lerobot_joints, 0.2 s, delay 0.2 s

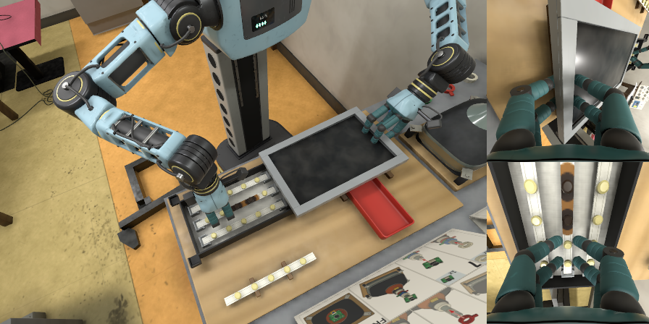R joints -5 77 -2 117 73 -87 37, 391 -392 828, 6 -1 -100, 98 -17 6, 14, tips 19 -15 131, 19 15 131, -19 15 131, -19 -15 131. L joints 74 44 -89 93 -65 58 -64, 469 52 841, -12 -65 -75, -13 -74 66, 13, tips 19 14 128, 19 -15 129, -19 -15 129, -19 13 127. Torso joints 633. Base. Camera 655 -426 1423, -49 23 -84, 57 82 -10
{"right_j1.pos": -4.8, "right_j2.pos": 76.8, "right_j3.pos": -2.0, "right_j4.pos": 117.3, "right_j5.pos": 73.3, "right_j6.pos": -87.2, "right_j7.pos": 36.8, "right_grip.pos": 12, "right_thumb_x.pos": 18.6, "right_thumb_y.pos": -14.8, "right_thumb_z.pos": 131.3, "right_index_x.pos": 18.6, "right_index_y.pos": 15.0, "right_index_z.pos": 130.7, "right_middle_x.pos": -18.6, "right_middle_y.pos": 15.3, "right_middle_z.pos": 131.0, "right_ring_x.pos": -18.6, "right_ring_y.pos": -15.0, "right_ring_z.pos": 131.0, "left_j1.pos": 74.0, "left_j2.pos": 44.0, "left_j3.pos": -88.7, "left_j4.pos": 92.9, "left_j5.pos": -65.2, "left_j6.pos": 57.7, "left_j7.pos": -64.3, "left_grip.pos": 11, "left_thumb_x.pos": 18.6, "left_thumb_y.pos": 14.3, "left_thumb_z.pos": 128.4, "left_index_x.pos": 18.6, "left_index_y.pos": -14.6, "left_index_z.pos": 129.1, "left_middle_x.pos": -18.6, "left_middle_y.pos": -14.6, "left_middle_z.pos": 128.9, "left_ring_x.pos": -18.6, "left_ring_y.pos": 13.4, "left_ring_z.pos": 127.5, "t1.pos": 633.3, "forward.pos": 0.0, "left.pos": 0.0, "turn_left.pos": 0.0}

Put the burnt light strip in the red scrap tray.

{"right_j1.pos": -5.0, "right_j2.pos": 76.0, "right_j3.pos": -3.3, "right_j4.pos": 116.8, "right_j5.pos": 71.8, "right_j6.pos": -86.1, "right_j7.pos": 36.6, "right_grip.pos": 13, "right_thumb_x.pos": 18.6, "right_thumb_y.pos": -15.0, "right_thumb_z.pos": 131.3, "right_index_x.pos": 18.6, "right_index_y.pos": 15.3, "right_index_z.pos": 130.8, "right_middle_x.pos": -18.6, "right_middle_y.pos": 15.6, "right_middle_z.pos": 131.3, "right_ring_x.pos": -18.6, "right_ring_y.pos": -15.4, "right_ring_z.pos": 131.1, "left_j1.pos": 74.9, "left_j2.pos": 43.8, "left_j3.pos": -89.3, "left_j4.pos": 93.4, "left_j5.pos": -66.6, "left_j6.pos": 57.8, "left_j7.pos": -62.8, "left_grip.pos": 0, "left_thumb_x.pos": 18.6, "left_thumb_y.pos": 9.0, "left_thumb_z.pos": 126.9, "left_index_x.pos": 18.6, "left_index_y.pos": 4.1, "left_index_z.pos": 118.5, "left_middle_x.pos": -18.6, "left_middle_y.pos": 4.4, "left_middle_z.pos": 117.1, "left_ring_x.pos": -18.6, "left_ring_y.pos": 5.7, "left_ring_z.pos": 126.1, "t1.pos": 633.3, "forward.pos": 0.0, "left.pos": 0.0, "turn_left.pos": 0.0}
